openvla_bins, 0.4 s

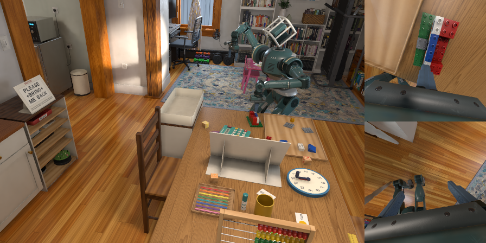R 473 -598 2510, -2 87 49, -34 -47 82, 110. L 574 -89 2092, -2 87 49, -100 -2 -1, 0. Base. Camera 1768, 1 -87 -49

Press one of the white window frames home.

128 128 128 128 128 128 255 128 118 121 128 128 128 0 128 128 128
